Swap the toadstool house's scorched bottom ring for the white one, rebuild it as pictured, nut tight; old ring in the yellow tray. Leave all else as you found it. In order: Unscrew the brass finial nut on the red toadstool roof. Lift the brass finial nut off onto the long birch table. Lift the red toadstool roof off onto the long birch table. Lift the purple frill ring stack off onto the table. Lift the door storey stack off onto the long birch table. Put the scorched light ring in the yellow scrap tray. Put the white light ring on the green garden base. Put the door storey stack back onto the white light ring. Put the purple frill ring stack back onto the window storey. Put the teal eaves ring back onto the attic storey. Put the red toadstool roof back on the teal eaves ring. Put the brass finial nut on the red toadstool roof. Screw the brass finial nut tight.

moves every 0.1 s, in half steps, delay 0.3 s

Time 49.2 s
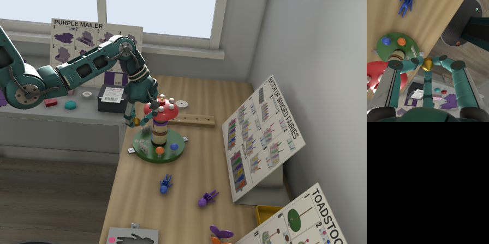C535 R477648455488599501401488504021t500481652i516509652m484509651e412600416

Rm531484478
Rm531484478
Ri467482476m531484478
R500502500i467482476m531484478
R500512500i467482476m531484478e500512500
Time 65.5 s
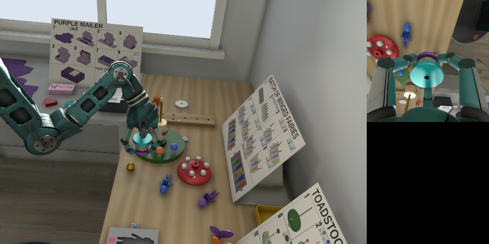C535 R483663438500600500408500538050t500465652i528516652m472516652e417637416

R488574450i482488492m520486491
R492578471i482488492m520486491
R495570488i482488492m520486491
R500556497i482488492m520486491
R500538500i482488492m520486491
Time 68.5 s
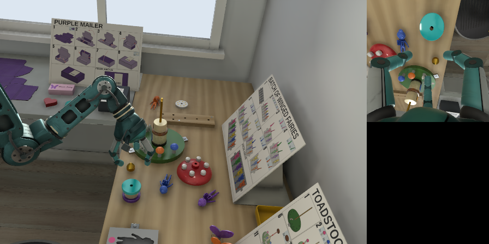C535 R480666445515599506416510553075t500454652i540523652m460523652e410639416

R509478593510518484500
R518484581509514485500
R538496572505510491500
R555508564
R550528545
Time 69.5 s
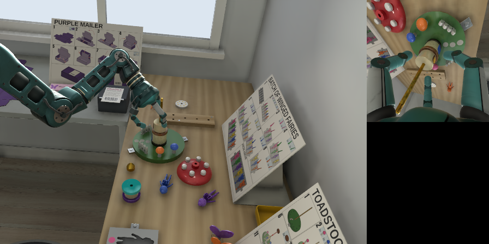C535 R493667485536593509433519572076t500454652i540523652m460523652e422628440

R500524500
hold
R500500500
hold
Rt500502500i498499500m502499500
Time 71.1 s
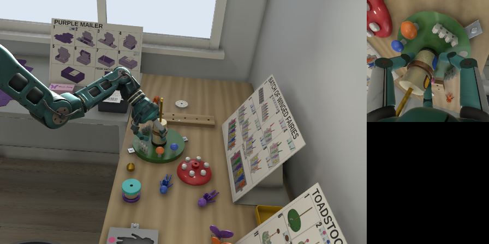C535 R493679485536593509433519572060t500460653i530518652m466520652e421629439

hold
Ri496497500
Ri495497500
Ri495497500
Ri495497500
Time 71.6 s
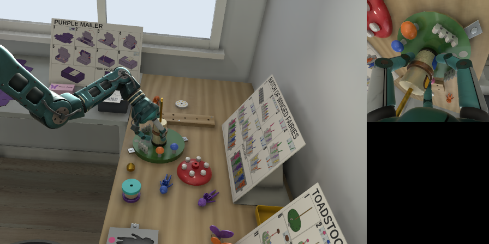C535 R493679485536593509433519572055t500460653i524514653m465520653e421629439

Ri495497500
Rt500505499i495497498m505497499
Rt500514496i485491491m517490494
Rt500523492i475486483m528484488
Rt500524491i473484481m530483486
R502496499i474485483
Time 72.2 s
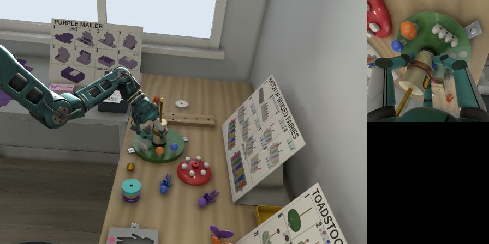C535 R493679485536593509433519572049t500461652i519511653m467519652e421629439

R502482499t500523492i475486484
R500466500
R501438502
R503414500
R503398500
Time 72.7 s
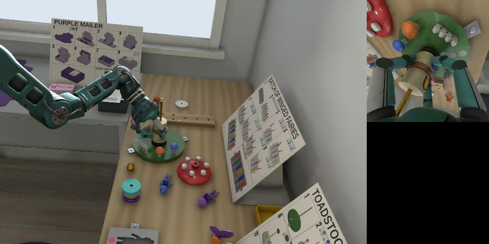C535 R493677485536593509433519572045t500464651i516509651m468519652e421629439

R502390499
R503388500
R503390500
R503392500
R502396499
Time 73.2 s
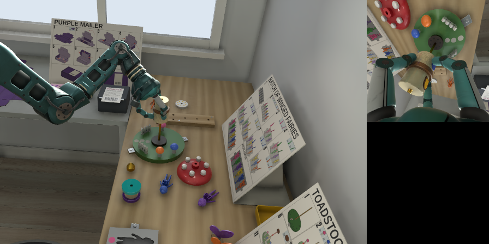C535 R493650485536593510433519572045t500464651i516509651m468519652e424626443

R501420494
R499450483500500500500i476487485m530483486
R494492464
R490530446500502503500
R485558432
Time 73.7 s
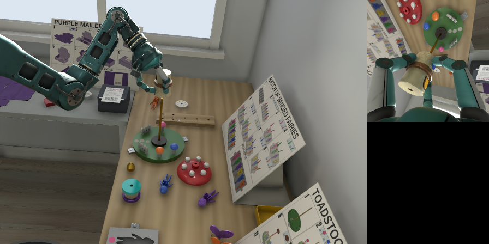C535 R493628483536593510433519572045t500464651i516509651m468519652e429619449

R485568422500502503500
R484572417498502501500
R482574419498504501500i477488485
R484574420498504504500
R485574419
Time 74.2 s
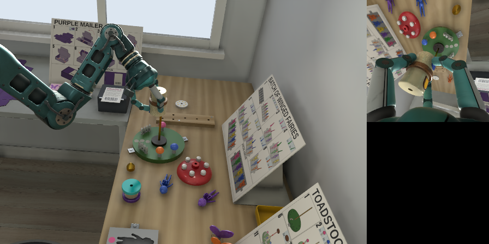C535 R490640467534594509433517573045t500464651i516509651m468519652e425628438

R485580425498502501500
R486586436498502501500i477488486
R492596455
R494602474
R495588488i477488486
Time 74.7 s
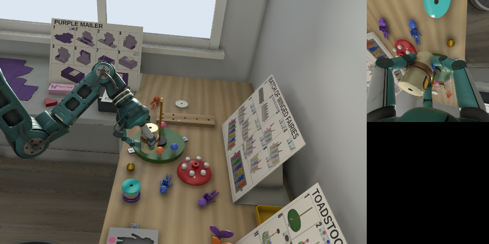C535 R485662446532594507435516574045t500464651i516509651m468519652e412638418

R499566496i477488486
R500544500i477488486
R500530500i477488486
R500514500i477488486
Ri477489486
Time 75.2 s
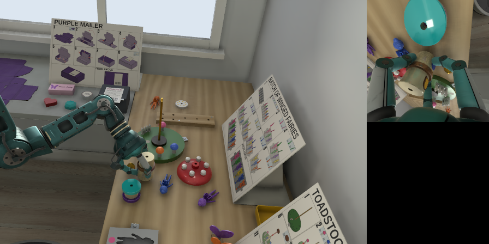C535 R484685441531595507435516574045t500464651i516509651m468519652e403641410

Ri477489487
Ri477489487
Rt500518494i481491490m525485490
R500500500501502502500t500507498i492496496m510494497
Rt500499500i500500499m500500501
R500500500500500500500t500499500i501501500m499500500
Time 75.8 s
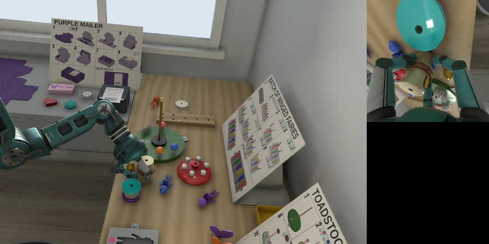C535 R484687441532595507435517574045t500464651i516509651m468519652e403641410

R500500500500498500500t500499500i501501500m499501500
Rt500498500i502501500
R500498500500502500500t500495500i505503500m496502500
R500482500t500488501i516509501m490506500
R500460500500500500500t500491501i520511501m492505500
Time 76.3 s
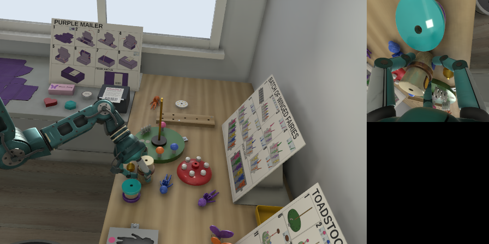C535 R484687441531595507435516574050t500461652i518510652m465520652e403641410

R500432500t500496500m496502500
R500412500t500502500i509505500m501499500
R499416508500498500500t500503500m503498500
R498430520500496500500m502499500
R498446538504492502500
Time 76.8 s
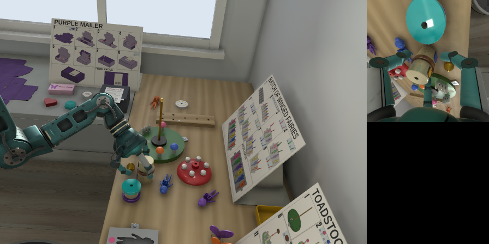C535 R484678441532595507435516575077t500451653i536521653m457525652e404641410

R496458555508486501500
R495472551508486501500
R496482537506488501500
R498490520
hold
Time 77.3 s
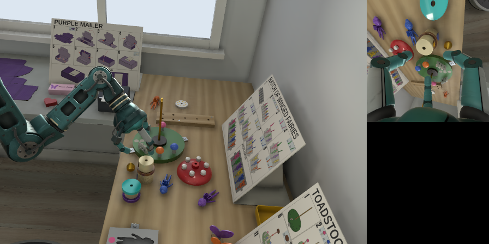C535 R483660451531594513430513570076t500454652i539523653m459523652e410639417

hold
hold
Rt500491500i491495501m497502500
Ri494497503
Ri486492497
Rt500497500i486492496
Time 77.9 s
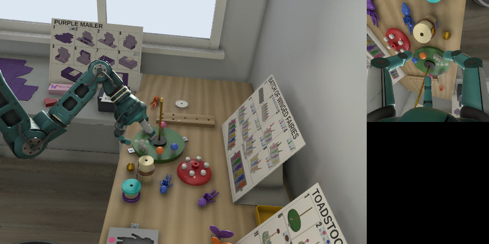C535 R483658454530594516427512568076t500453653i539523653m459523652e411639418

Ri486492496
Ri487492494
Ri487493494
Ri487493493
Ri488493492
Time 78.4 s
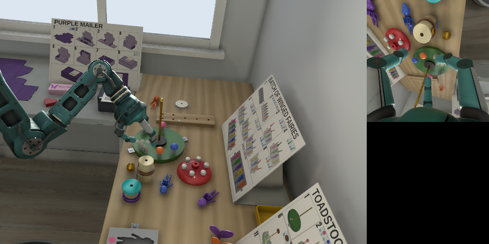C535 R483658454530594516427512568070t500444653i520512650m457525652e411639418

Ri488493491
Ri489494491
Ri490494490
R500502503i488493487
R500512516503498500500i489494486
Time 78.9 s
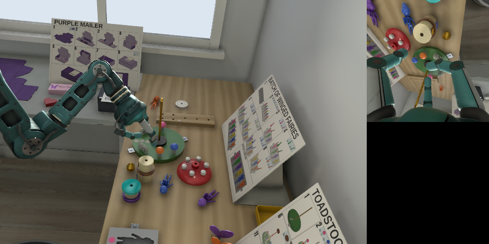C535 R483658454530594516427512568056t500444653i503502639m457525652e411639418

R498526533503496500500i490494486
R496542552503494500500i491495485
R496554568504494499500i494497487
R501556577504492499500i497498490
R512552578506492501500t500503499i499500492
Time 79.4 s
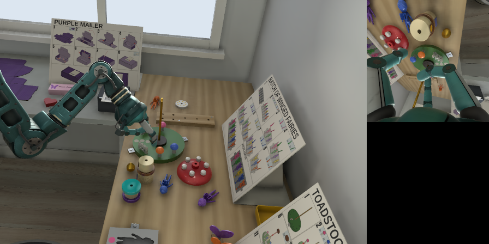C535 R483662459530594518426511566066t500444653i485491618m457525652e410638419

R531538573t500505498i500500493
R546526563t500503498i501500493
R542528545502500499500t500503498
R529538526t500503498
R513548510
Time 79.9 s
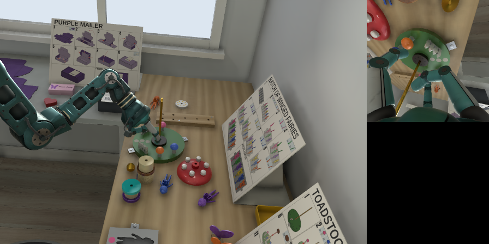C535 R487675479528593522422508563067t500447651i481489603m457525652e416634429

R504552502t500503498
R499542498t500503498
R499528498t500503498
R500514500t500504498
Rt500503498
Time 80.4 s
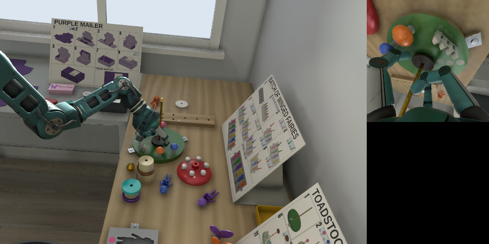C535 R492686484529593523422509563064t500451649i481489600m457525652e419633432

Rt500502498
Rt500502497
Rt500494500m508495500
Rt500499501m511494501
Rt500519498m511494501
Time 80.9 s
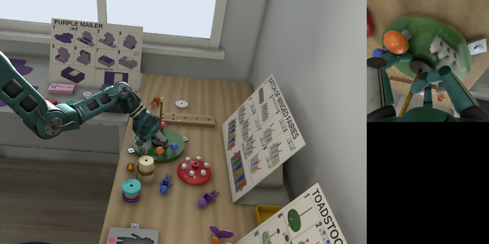C535 R493689484530593523423509563061t500455645i481489600m457525652e419633432

Rt500521497m510494501
Rm511494501
Rt500511497m512493500
Rm513492499
hold
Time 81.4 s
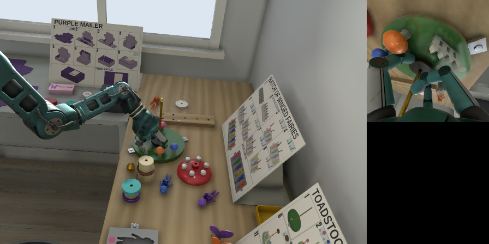C535 R493689484529593523423509563051t500464644i481489600m462522654e419633432

hold
hold
R497494503
R497478503t500509497
R500452503
R497430503
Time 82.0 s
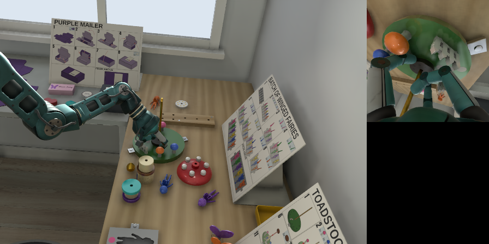C535 R493688484529593524423508563051t500464644i481489600m462522656e419633431

R497416503
R498408501
R500404503
R497402503
R497400503
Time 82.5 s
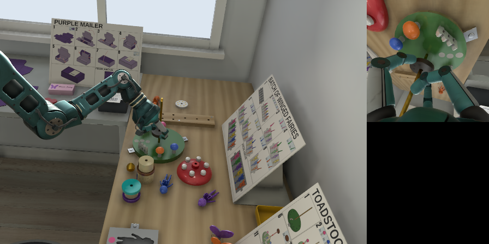C535 R493673484529593523423509563050t500464644i481489600m463522656e420632433

R498398501
R498400501
R498406501
R504424492
R512444480
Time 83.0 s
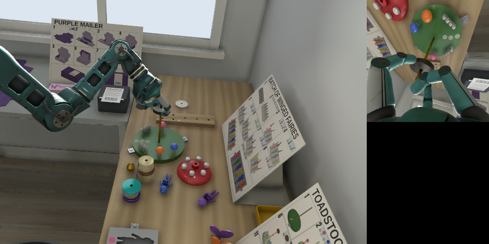C535 R493647484529593523423509563050t500464644i481489600m463522656e425627439

R522472467498508501500
R529494456500516503500
R540510439501520504500
R549518421501524504500
R554522412499526506500
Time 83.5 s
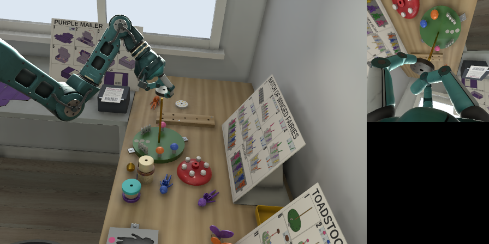C535 R496632479529593522425508565050t500465644i481489600m462522656e432623441

R557522409499524506500
R559520411500524503500
R557520412500526503500
R557520412498526504500
R557522412498526504500
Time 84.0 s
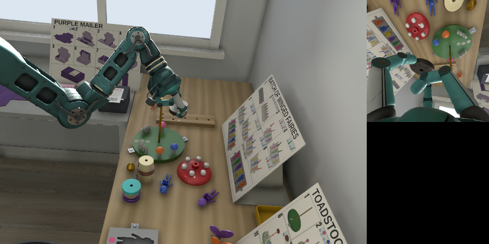C535 R509638456528595516441504580050t500465644i481489600m462522656e439623431

R557522412500524503500
R559520411500524503500
R557520409501526504500
R556520410501526504500
R555520413498524504500
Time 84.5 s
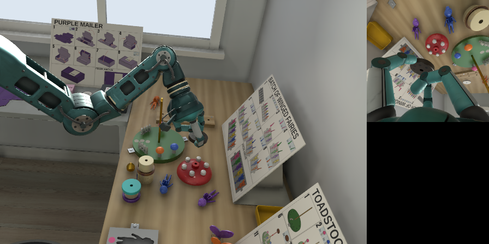C535 R525644432528596509461503592050t500465644i481489600m462522656e449620422

R554518417498524504500
R544514433498520501500
R529510453500514500500
R514504476
R505500493
